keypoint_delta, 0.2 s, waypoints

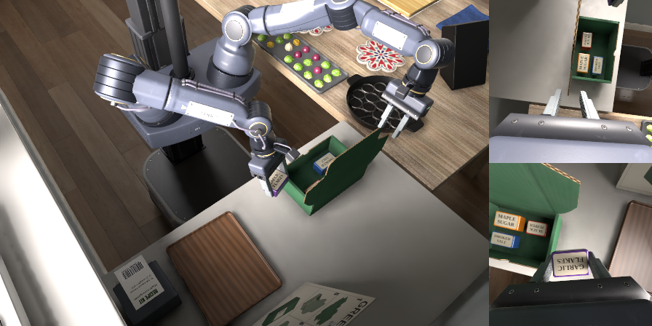R 77 918 580, 25 95 -17, -57 0 -82, 64. L 380 834 697, -24 95 -21, -65 1 76, 35. Base. Camera 1034, -1 82 58, 100 1 0

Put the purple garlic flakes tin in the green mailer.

R540500541492500471493500510 L500500500
